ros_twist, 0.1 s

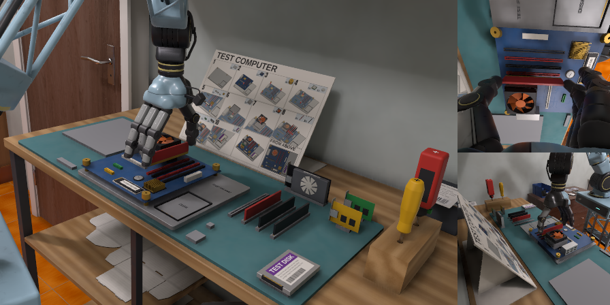R 582 284 96, 0 0 -100, -98 -22 0, 124, tips 0 -76 176, 30 94 176, 0 71 178, -30 97 176. Base. Camera 79 -598 514, 57 72 -39, 80 -59 8

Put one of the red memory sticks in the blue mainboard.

twist: {linear: {x: 0.002, y: -0.005, z: -0.025}, angular: {x: 0.00, y: 0.00, z: 0.00}}
gripper: {position: 0.109}
thumb: {thumb_x: 0.000, thumb_y: 0.000, thumb_z: 0.000}
index: {index_x: 0.000, index_y: 0.000, index_z: 0.000}
middle: {middle_x: 0.000, middle_y: 0.000, middle_z: 0.000}
ring: {ring_x: 0.000, ring_y: 0.000, ring_z: 0.000}
cmd_vel: {linear: {x: 0.000, y: 0.000}, angular: {z: 0.00}}
